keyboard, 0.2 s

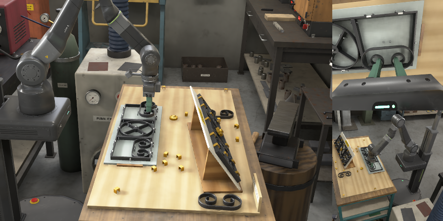R -50 803 1653, 0 100 0, 3 0 100, 32. Base. Camera 858, 1 44 90, 100 -3 0

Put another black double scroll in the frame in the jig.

> d1 f5 w1 e1 x12
